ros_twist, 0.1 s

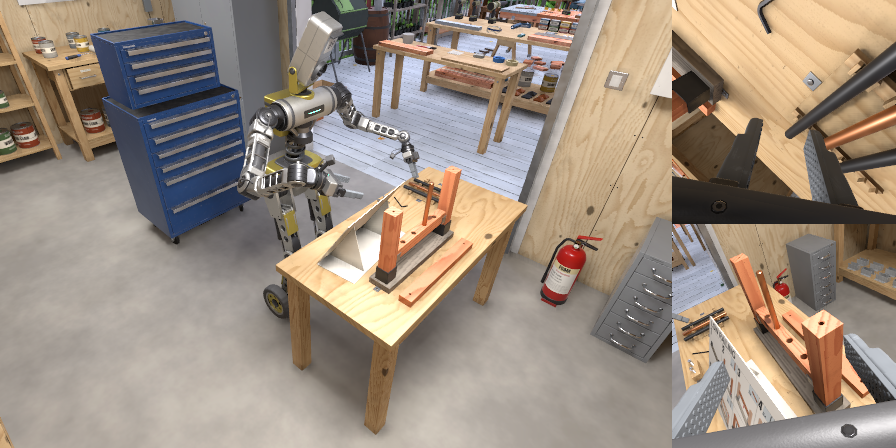R 547 -255 1145, 39 83 -40, 91 -42 0, 100. L 365 471 823, 64 -26 -72, -21 85 -49, 37. Base. Camera 1294 -1167 1860, -54 60 -59, 73 68 2

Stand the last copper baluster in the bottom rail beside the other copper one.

right_twist: {linear: {x: 0.000, y: 0.000, z: 0.000}, angular: {x: 0.00, y: 0.00, z: 0.00}}
right_gripper: {position: 0.100}
left_twist: {linear: {x: -0.099, y: 0.138, z: -0.121}, angular: {x: 1.16, y: -0.32, z: -0.34}}
left_gripper: {position: 0.037}
cmd_vel: {linear: {x: 0.000, y: 0.000}, angular: {z: 0.00}}
